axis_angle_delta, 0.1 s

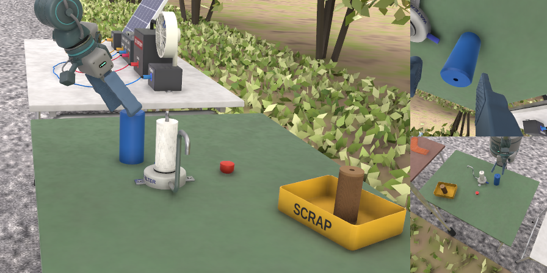R 438 270 928, 45 29 -84, -55 84 0, 80. Camera 477 -971 1250, 13 94 -30, 99 -12 6

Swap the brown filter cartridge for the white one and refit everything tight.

position: 1.8 0.9 -2.9; rotation: 0.18 -0.58 -0.79 0.3
